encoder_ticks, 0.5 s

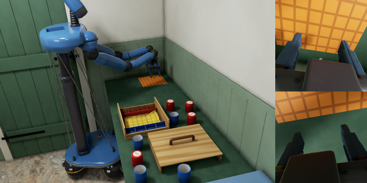R joints -16 52 52 0 -104 -64, 680 -43 103, 0 0 -100, 99 -17 0, 71. L joints -9 54 47 0 -101 -91, 708 117 103, 0 0 -100, -98 17 0, 70. Torso joints 619. Base. Camera -194 -1929 955, 31 85 -44, 92 -37 -8
1865,2637,2638,2048,868,1320,71,1946,2666,2579,2048,898,1012,70,619,0,0,2048

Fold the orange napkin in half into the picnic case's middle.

1865,2638,2651,2048,853,1320,71,1945,2668,2592,2048,885,1013,70,587,0,0,2048
